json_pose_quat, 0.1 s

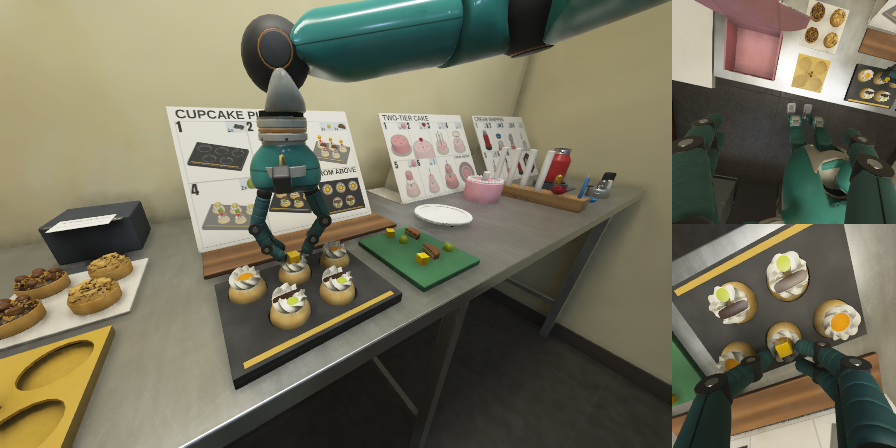R 450 -196 64, -1 0 -100, 47 88 0, 24, tips 0 -21 146, 12 20 146, -12 20 146. L 382 215 412, -1 -1 -100, 0 -100 1, 126, tips 0 75 145, 12 -74 147, -12 -74 147. Base. Head -39 24. Camera 179 -59 233, 71 -58 -41, -63 -77 0
{"right": {"position": [0.450, -0.196, 0.064], "rotation": [0.003, -0.243, -0.970, -0.001], "gripper": 0.024, "thumb": [0.000, -0.021, 0.146], "index": [0.012, 0.020, 0.146], "middle": [-0.012, 0.020, 0.146]}, "left": {"position": [0.382, 0.215, 0.412], "rotation": [0.003, 1.000, 0.000, -0.003], "gripper": 0.126, "thumb": [0.000, 0.075, 0.145], "index": [0.012, -0.074, 0.147], "middle": [-0.012, -0.074, 0.147]}, "base": [0.000, 0.000, 0.000], "head": [-0.687, 0.420]}

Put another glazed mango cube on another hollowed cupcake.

{"right": {"position": [0.448, -0.199, 0.069], "rotation": [0.003, -0.234, -0.972, -0.002], "gripper": 0.026, "thumb": [0.000, -0.023, 0.145], "index": [0.012, 0.022, 0.146], "middle": [-0.012, 0.022, 0.146]}}
